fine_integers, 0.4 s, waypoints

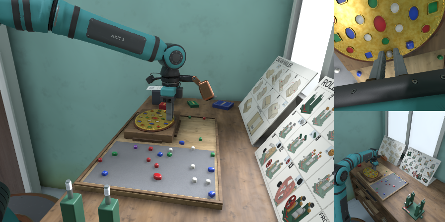R 453 512 67, 0 0 -100, -31 95 0, 17. Camera 858 -190 389, -48 80 -35, 86 52 1
45287,51162,6703,4944,-31023,-24,1704

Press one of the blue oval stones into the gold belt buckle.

45364,51026,7981,4882,-31067,-21,1704
